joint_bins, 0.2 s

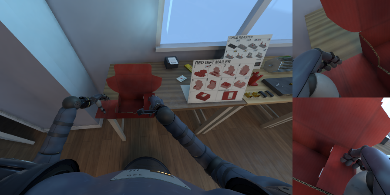R joints 16 13 -48 122 -8 -80 51, 459 12 879, 21 23 -95, 97 8 23, 86, tips 15 -4 124, 21 97 125, 5 97 125, -14 99 121, -27 97 106. L joints -6 34 9 116 44 -69 19, 471 314 843, 5 -33 -94, -100 -9 -2, 91, tips 15 6 125, 21 -99 126, 4 -100 125, -13 -100 122, -28 -99 105. Torso joints 699. Base. Head 5 52. Camera 122 7 1404, 62 5 -79, 9 -100 0

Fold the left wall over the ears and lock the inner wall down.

128 128 128 128 128 128 128 189 128 128 128 128 128 128 128 128 128 128 128 128 128 128 128 104 135 147 127 162 154 87 239 128 128 128 128 128 128 128 128 128 128 128 128 128 128 128 128 128 128 128 128 128
